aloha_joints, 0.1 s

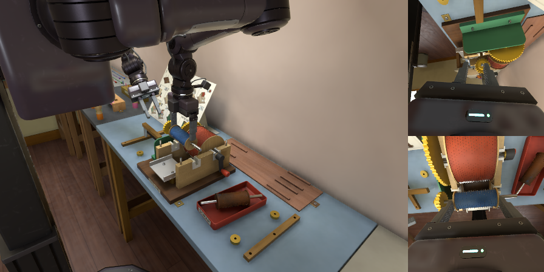R joints 95 13 -111 107 -70 -1 4, 369 -3 1050, 0 0 -100, -1 -100 0, 101. L joints 79 80 -112 119 -35 21 22, 353 172 1051, 0 -72 -69, 97 -18 18, 34. Torso joints 914. Base. Camera -41 -611 1444, 55 67 -49, 78 -62 4
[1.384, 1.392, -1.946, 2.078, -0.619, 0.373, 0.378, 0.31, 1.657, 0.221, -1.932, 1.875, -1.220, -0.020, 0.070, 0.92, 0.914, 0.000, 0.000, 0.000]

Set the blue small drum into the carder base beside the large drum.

[1.417, 1.461, -1.946, 2.107, -0.754, 0.290, 0.102, 0.31, 1.619, 0.212, -1.961, 1.843, -1.191, -0.055, 0.046, 0.76, 0.914, 0.000, 0.000, 0.000]
